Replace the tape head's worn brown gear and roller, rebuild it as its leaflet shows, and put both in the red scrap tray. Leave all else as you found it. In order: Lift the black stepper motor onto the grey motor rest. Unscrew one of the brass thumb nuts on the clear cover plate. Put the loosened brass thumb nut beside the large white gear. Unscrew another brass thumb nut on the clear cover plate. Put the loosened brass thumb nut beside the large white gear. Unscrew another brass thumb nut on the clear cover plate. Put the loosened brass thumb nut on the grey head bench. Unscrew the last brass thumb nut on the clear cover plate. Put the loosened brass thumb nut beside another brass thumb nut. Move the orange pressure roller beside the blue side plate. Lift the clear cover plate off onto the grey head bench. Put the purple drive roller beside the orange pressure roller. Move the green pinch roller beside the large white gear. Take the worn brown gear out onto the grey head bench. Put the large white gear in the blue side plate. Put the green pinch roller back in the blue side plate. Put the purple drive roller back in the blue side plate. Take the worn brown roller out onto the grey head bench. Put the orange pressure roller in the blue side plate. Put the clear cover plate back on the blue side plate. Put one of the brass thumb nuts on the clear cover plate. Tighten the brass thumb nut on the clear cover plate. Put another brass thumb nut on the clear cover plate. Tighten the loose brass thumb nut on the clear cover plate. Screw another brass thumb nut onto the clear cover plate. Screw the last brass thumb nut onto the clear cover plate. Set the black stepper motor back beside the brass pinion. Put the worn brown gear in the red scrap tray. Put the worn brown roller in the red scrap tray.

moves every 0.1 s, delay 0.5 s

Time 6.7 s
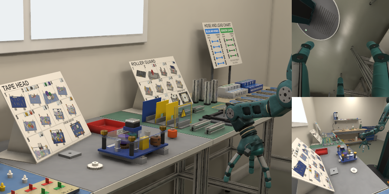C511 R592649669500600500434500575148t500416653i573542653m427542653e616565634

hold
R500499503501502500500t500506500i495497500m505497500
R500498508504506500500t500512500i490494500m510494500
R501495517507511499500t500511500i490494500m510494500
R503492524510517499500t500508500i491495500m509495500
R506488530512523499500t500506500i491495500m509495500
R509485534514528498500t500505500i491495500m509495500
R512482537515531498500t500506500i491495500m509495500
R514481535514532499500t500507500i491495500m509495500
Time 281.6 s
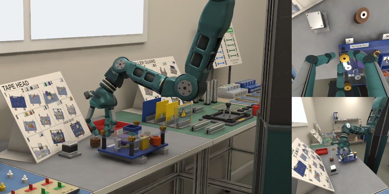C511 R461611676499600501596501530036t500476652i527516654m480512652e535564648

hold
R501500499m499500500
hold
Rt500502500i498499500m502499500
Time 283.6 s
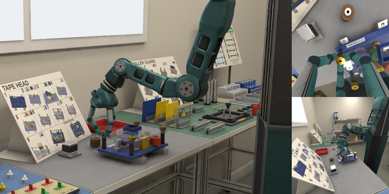C511 R460612679500600500600500495020t500482651i516509652m484509652e536564648

Rt500499500i501500500m499500500
Rt500499500
R500500500t500498500i501501500m499501500
Rt500498500i502501500m499501500
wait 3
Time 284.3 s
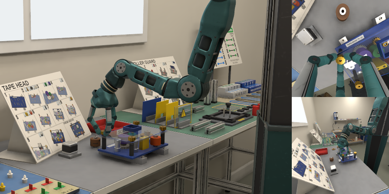C511 R460612679499600501599501488021t500481652i517510652m484509652e536564647

Rt500499500m498501500
Rt500498500i501501500
Rm498501500
Rm498501500
R500499500t500497500i503502500m497502500
R500492500t500492500i507504500m492504500
R499483500t500487501i512507501m488507501
R495475501t500488501i511506501m489506501
R489473501t500492500m493504500
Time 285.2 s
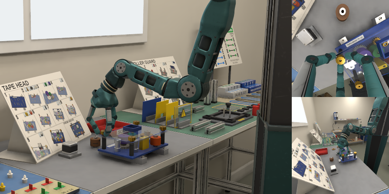C511 R460612679499600501599501488030t500477652i520512652m480511652e536564647

R477483501499499499500
R466499502499498499500
R459513502500498500500
R457520503500498500500
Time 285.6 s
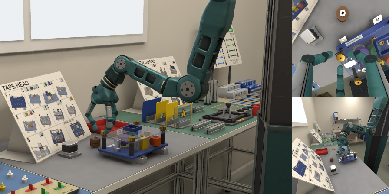C511 R460607679499600501599501488050t500466653i529517652m471517652e536564647

R459522502
R464520502500499501500
R473517501
R481515501501499501500
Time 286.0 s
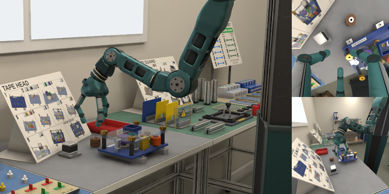C511 R450602680500600500599500490061t500461652i533519653m466519652e527561651

R489513501
R495511500500499501500
hold
hold
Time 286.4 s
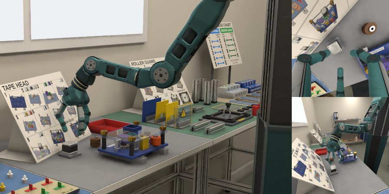C511 R433611680501600500600499492061t500461652i533519653m466519652e513554654

hold
R499507502
R497514504
R497517504
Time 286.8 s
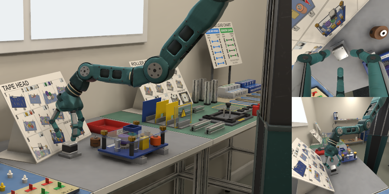C511 R429616680500600500600500493061t500461652i533519653m466519652e508550655

R499516502
R500513501
R500509500
R500504500
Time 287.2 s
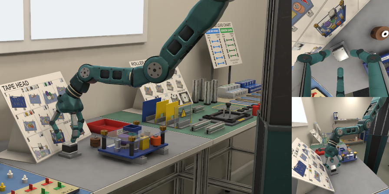C511 R429618680500600500600500493061t500461652i533519653m466519652e508550655

hold
hold
Rt500505500i494497500m505497500
Rt500511500i490494500m509495500
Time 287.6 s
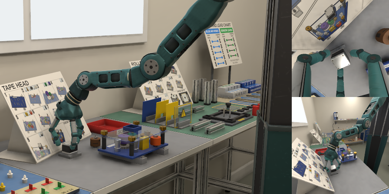C511 R428624681500600500600500493061t500461652i533519653m466519652e505548657

R500500500t500512500i490494499m507496500
Rt500505500i495497500m498501500
Ri498499499m503499499
Rt500512495i485491493m519489493
Rt500524489i471484483m533481483
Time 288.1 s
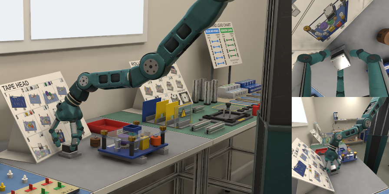C511 R428625681500600500600500493059t500462652i532519653m467519652e505547657

Rt500531484i464480475m541477474
hold
Ri467481476
Ri467481477
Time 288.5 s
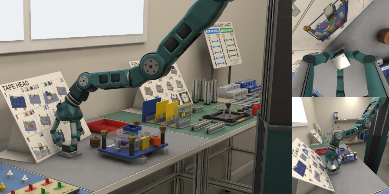C511 R428625681500600500600500493045t500470653i524514652m470517653e505547657

hold
hold
hold
R500490500
R501479501
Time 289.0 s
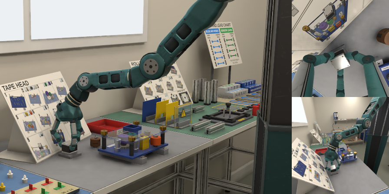C511 R429625681500600500600500493039t500473652i521512651m472516652e505547657

R505468504
R513463508
R525464515
R536470522500501500500
R545478525i467482477m539476474
R549483524500501499500i467482477m539476474
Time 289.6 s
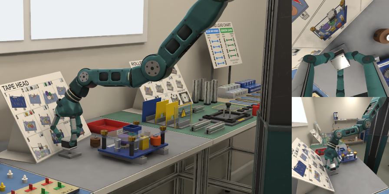C511 R429620682500600500600500493039t500473652i521512651m472516652e506549656

R553487519i467482477m539476474
R554488513i467483477m539476474
R555489509i467483477m539476474
R555489506499501499500i467483477m539476474
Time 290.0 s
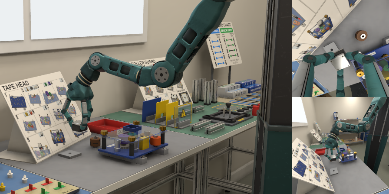C511 R439606689499600501600501492039t500473651i521512651m472516652e515554657

R551491505i467483477m539476474
R545493505i467483478m539476474
R535500504500500499500i467483478m538476474
R526507503i467483478m538476474
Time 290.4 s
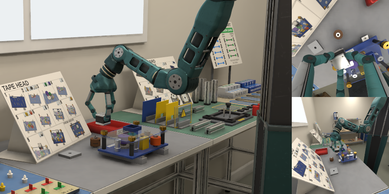C511 R461600697499600501600501491039t500473651i521512651m472516652e528560657

R514510501i467483478m538476474
R505509500i467483478m538476474
R501506499i467483478m538475474
Ri467483478m538475474
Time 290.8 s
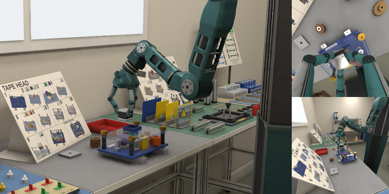C511 R481597700499600500600501490039t500473651i521512651m472516652e539564654

Rt499529484i467483478m538475474
Rt499529484i467484478m538475474
Ri467484478m538475473
Ri467484478m539475473
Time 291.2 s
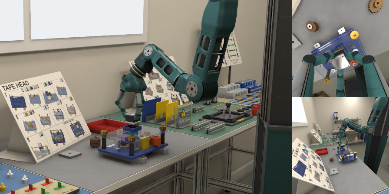C511 R486601701500600500600500491039t500473651i521512651m472516652e543565651

Rt499529485i467484479m539475474
Rt499529485i467484479m539475474
R500501501t499529485i467484479m539475473
R499506503500499500500t499529485i467484479m539475473
R499510504500498500500t499529485i467484479m539475473
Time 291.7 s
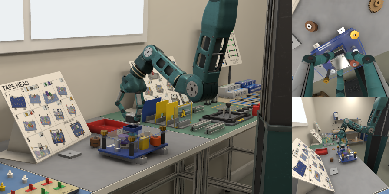C511 R486601701500600500600500491039t500473651i521512651m472516652e543565651

R499513502t499529485i467484479m539475473
R500513500t499529485i467484479m539475473
R501515501t499529485i467485480m538475475
R500514502t499529485i467485480m539474473
R500513501t499529485i468485480m538475475
R500515501i467481476m539478476
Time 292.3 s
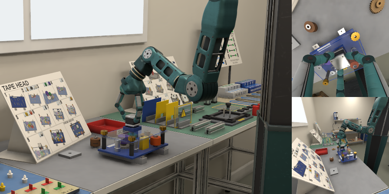C511 R485604702500600500600500492039t500473651i521512651m472516652e543565652

hold
R500511502
R500506501
R500501501
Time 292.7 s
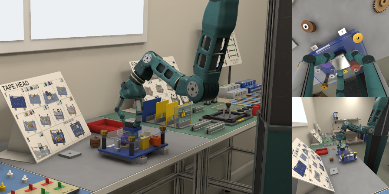C511 R485607702499600500600501492039t500473651i521512651m472516652e544565651

R500498501
R500496501
hold
hold
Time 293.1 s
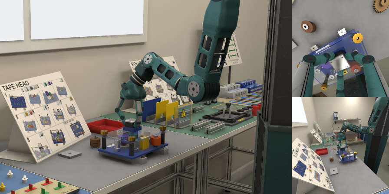C511 R485608702499600500600501492038t500473651i519511650m472516651e544565651

R501499500500500500500
hold
hold
hold
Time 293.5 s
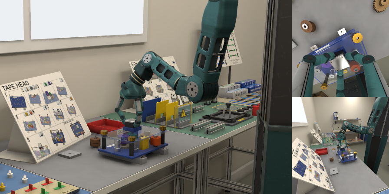C511 R485608702500600499600500492038t500473651i519511650m472516652e544565651

Rt500525488i472484482m534480481
R500498500t500511496i487493494m516491494
R500497500501500500500t500499500i500500501m500500501
Rt500499500i501500500m499500500
R499498500t500499499i501501499m499500499
Rt500499500i501501499m499500499
R500500500t500496500i504502500m498501500
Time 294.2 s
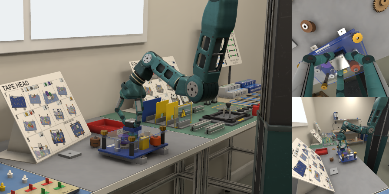C511 R485608702500600499600500492038t500473651i519511650m472516652e544565651

Rt500490501i512507501m493504500
Ri512507502m492504500
Rt500494501m496502500
Rm501500500
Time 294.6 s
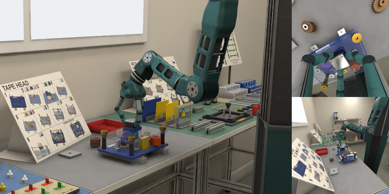C511 R485607702500600500600500492043t500470651i521512651m469518653e544565651

Ri502501500
Rt500499500m502499500
hold
hold
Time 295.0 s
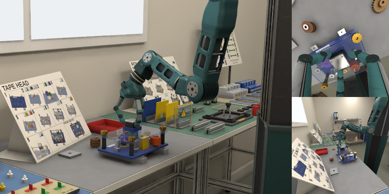C511 R485607702500600500600500492060t500462652i531518652m463521653e544565651

R500490500t500505500i496498500m504498500
R500479500t500511500i491495500m509495500
R501468504t500512500i490494500m511494500
R503466509500501500500t500512500i490494500m511494500
R507478520500505500500t500505500i491495500m510494500
R511495532500510500500t500505500i496498500m505497500
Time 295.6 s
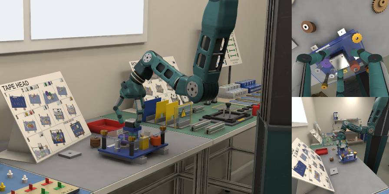C511 R485607702500600500600500492065t500459653i535520652m464521653e544565651

R514512541499513500500t500501500i499500500m501499500
R515523546500514500500t500509497i491495496m510495496
R516529548500514500500t500502500i498499500m502499500
R516530548501514500500t500506498i493496497m507496497
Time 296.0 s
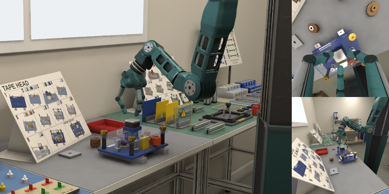C511 R486595704500600501600500492041t500473653i525514652m474515653e541564655

R516529548501514500500t500497501i503501502m497502501
R516529547501514500500
R515527544501513500500m496502502
R513525539501512500500
